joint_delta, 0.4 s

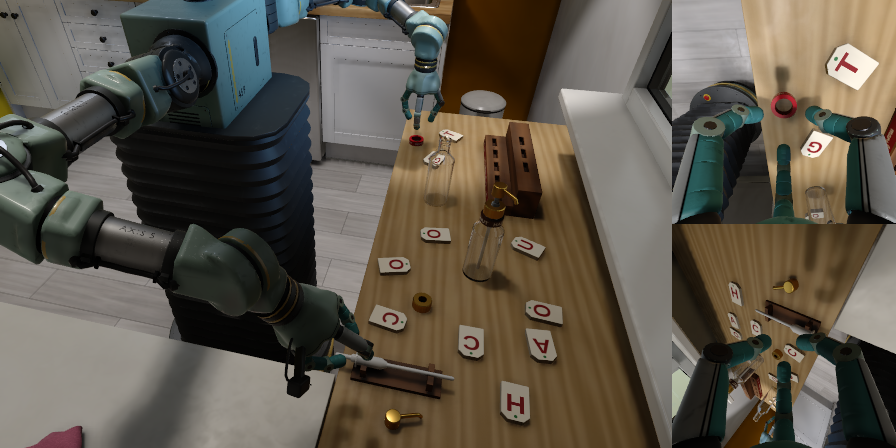R joints 19 98 -36 105 -82 45 10, 439 -492 146, 50 29 -82, -84 40 -37, 33, tips 0 -25 147, 21 12 147, -21 12 147. L joints 92 63 -107 106 -120 90 45, 452 365 77, 0 1 -100, 89 47 0, 55, tips 0 36 147, 30 -17 146, -31 -18 146. Torso joints 363. Base. Camera 513 -875 701, -19 74 -64, 97 24 0

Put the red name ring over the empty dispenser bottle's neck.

R461430528554281498529499t500500500i499500500m500500500 L500501500500500500500501t500501500i500500500m500500500 B500500500
